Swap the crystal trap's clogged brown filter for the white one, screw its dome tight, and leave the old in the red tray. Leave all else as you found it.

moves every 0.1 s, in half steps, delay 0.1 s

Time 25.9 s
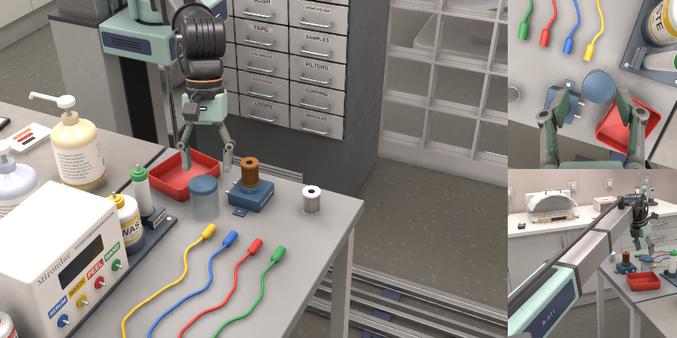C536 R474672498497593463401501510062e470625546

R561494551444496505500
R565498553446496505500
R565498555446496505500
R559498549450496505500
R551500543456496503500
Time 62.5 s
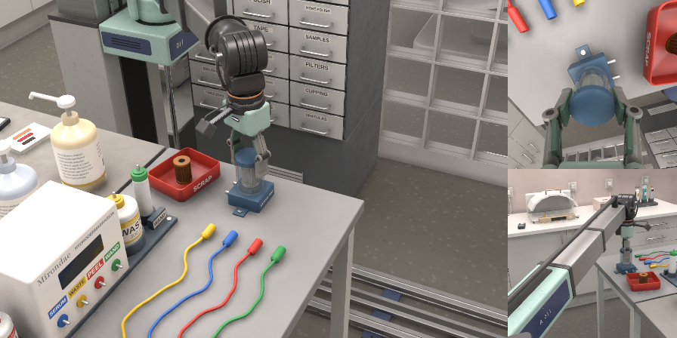C536 R491680505500600500445500583052e483627529

R500502500502654500500
R500502500502654500500
R500502500500654500500
R500502500500656500500
R500502500500656498500
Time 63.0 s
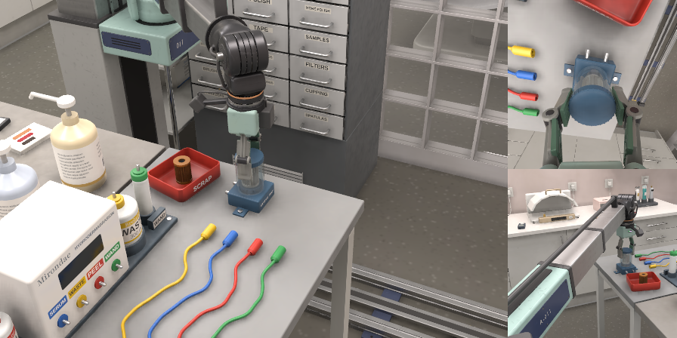C536 R491680505500600500543501590052e484627529

R500502500500654498500
R500500500500654498500
R500500500500654498500
R500500500500654498500
R500500500500654498500
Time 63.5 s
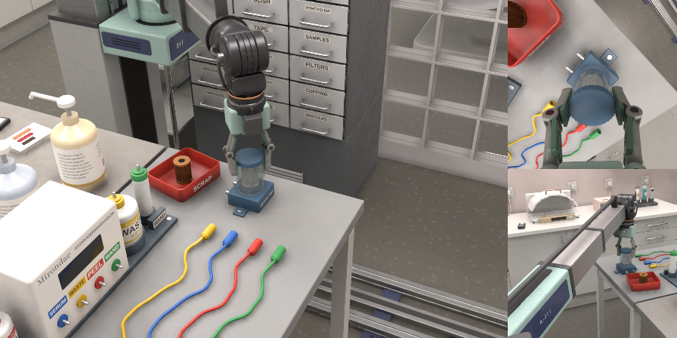C536 R491680505499600500600501510052e484627529

R500500500500656498500
R500500500500656498500
R500500500498654498500
R500500500498648498500
R500500500498638500500
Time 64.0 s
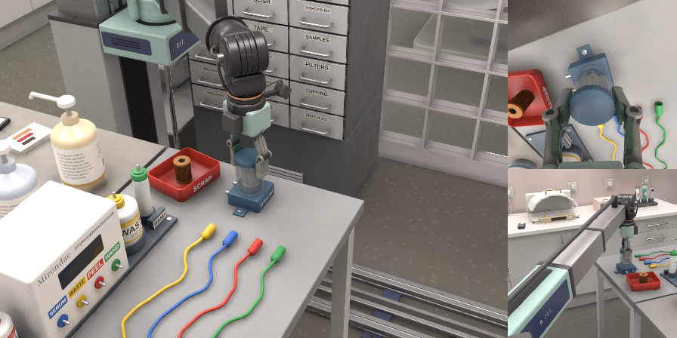C536 R491680505500600501560501420052e484627529

R500500500498624500500
R500500500498608500500
R500500500498590500500
R500500500498574500500
R500500500498558500500
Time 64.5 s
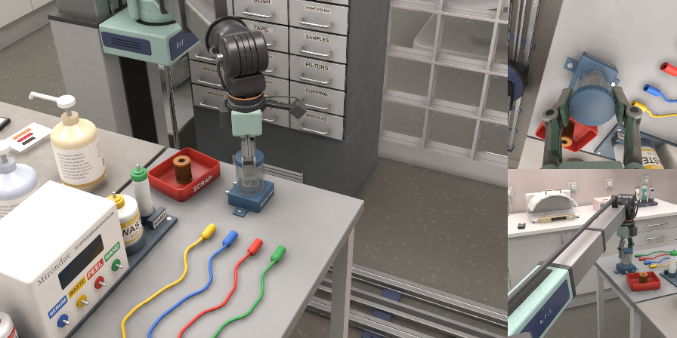C536 R491680505500600501493501400052e483627529

R500500500498546500500
R500500500498536500500
R500500500498528500500
hold
hold
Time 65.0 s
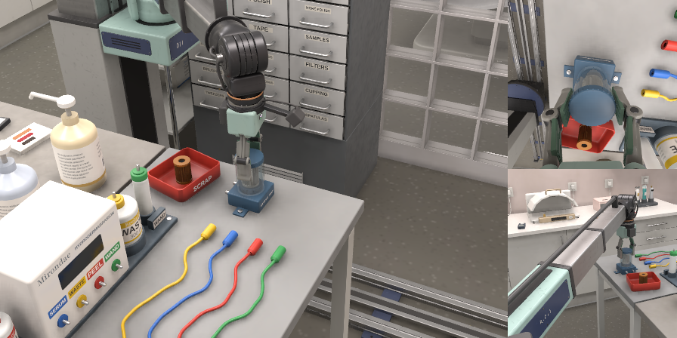C536 R491680505500600500472500404052e483627529

hold
hold
hold
R498500500500508500530
hold
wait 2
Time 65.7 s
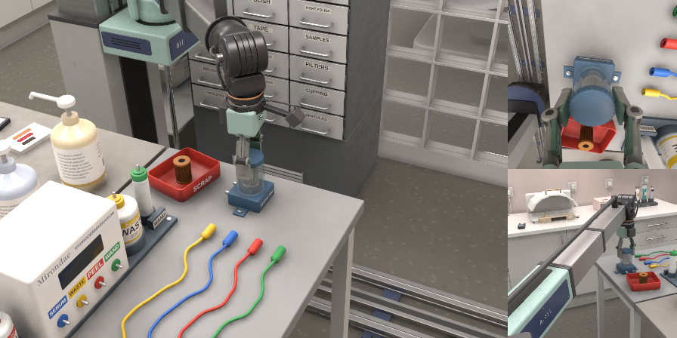C536 R491680505500600500469500405068e483627529

hold
hold
R502486500494500498500
R502462500484500496500
R500436500472500491514
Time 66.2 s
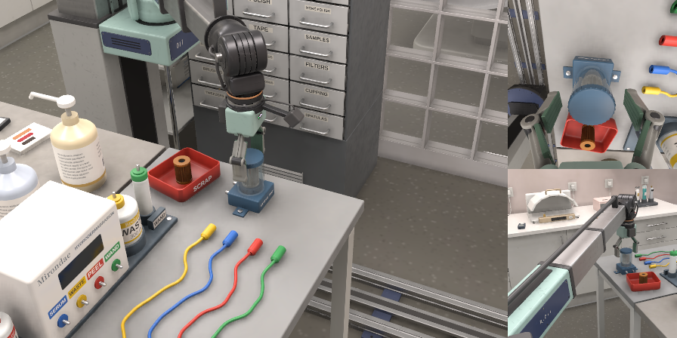C536 R491678505501600497468498405083e483626530

R498416504460500487500
R496414510454500485500
R494424520450500483500
R491438528448500483500
R489452536448500481500
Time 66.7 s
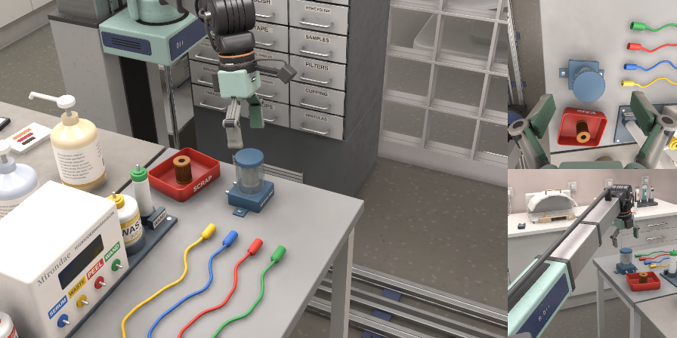C536 R491664508510595469467474409096e477616548

R487456540448500481500
R485460542448500483500
R485462542448500483500
R485462542448500483500
R487464540452500483500
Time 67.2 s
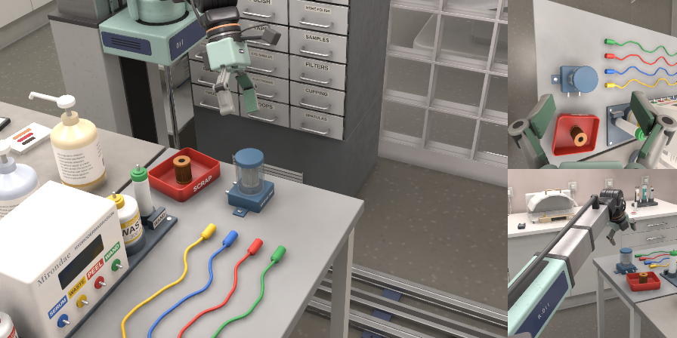C536 R488656515521577439462449423096e468619573

R489470534458500485500
R491478524470500489500
R496488514
R498494506492500498500
hold
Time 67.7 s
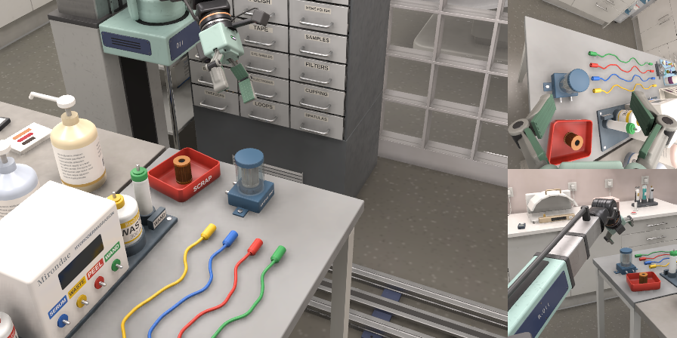C536 R486651520525562426458438434096e464623585

hold
hold
hold
hold
hold
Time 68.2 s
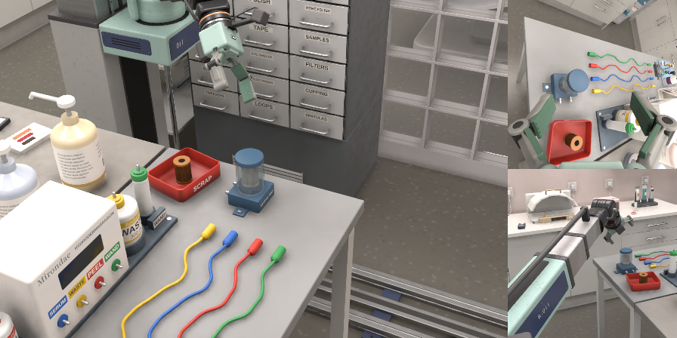C536 R486651520525562425458437434096e464623585

hold
hold
hold
hold
hold
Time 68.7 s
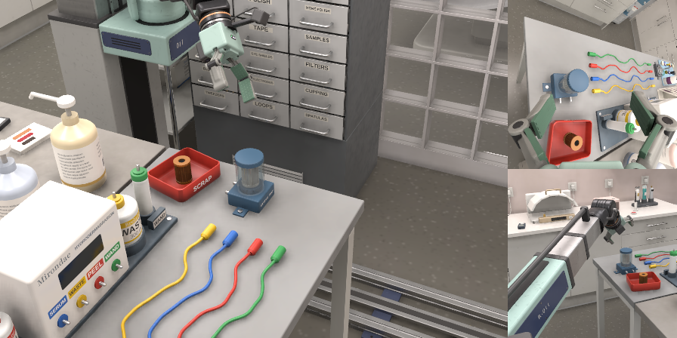C536 R486651520525562425458437434096e464623585

done
